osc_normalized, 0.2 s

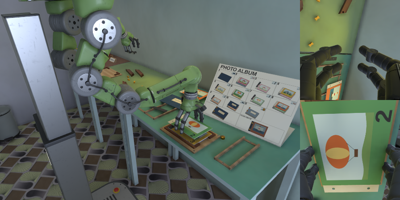R 433 -268 54, 0 0 -100, -100 1 0, 120, tips 18 -68 147, 18 68 147, -18 68 147, -18 -68 147. L 555 397 301, 63 26 -73, 70 21 68, 29, tips 18 23 146, 18 -23 146, -18 -22 146, -18 23 147. Base. Camera -175 -826 611, 50 73 -46, 81 -59 -5

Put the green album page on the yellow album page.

[-0.002, 0.003, -0.020, 0.000, 0.000, 0.000, -0.67, 0.000, 0.000, 0.000, 0.000, 0.000, 0.000, 0.000, 0.000, 0.000, 0.000, 0.000, 0.000, 0.000, 0.000, 0.000, 0.000, 0.000, 0.000, 0.53, 0.000, 0.000, 0.000, 0.000, 0.000, 0.000, 0.000, 0.000, 0.000, 0.000, 0.000, 0.000, 0.000, 0.000, 0.000]
